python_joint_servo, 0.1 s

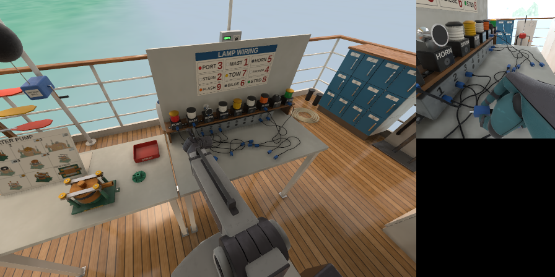R joints 2 79 27 -51 -55 128, 671 -145 110, 62 -7 -78, -10 -99 1, 0, tips 9 37 121, 16 61 122, 7 32 70, -7 29 63, -17 31 56. Torso joints 674. Base. Camera 26 138 836, 64 -31 -71, -44 -90 0
arm.servo_j([0.043, 1.376, 0.027, -0.884, -0.958, 2.237])
arm.gripper.move(0.000)
arm.move_thumb(0.009, 0.037, 0.121)
arm.move_index(0.016, 0.061, 0.122)
arm.move_middle(0.007, 0.032, 0.070)
arm.move_ring(-0.007, 0.029, 0.063)
arm.move_little(-0.017, 0.031, 0.056)
torso.move(0.674)
base.move(0.000, 0.000, 0.000)

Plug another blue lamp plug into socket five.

arm.servo_j([0.044, 1.376, 0.027, -0.883, -0.958, 2.236])
arm.move_thumb(0.015, 0.054, 0.114)
arm.move_index(0.018, 0.046, 0.118)
arm.move_ring(-0.008, 0.029, 0.063)
arm.move_little(-0.017, 0.031, 0.057)
base.move(0.003, 0.018, 0.000)
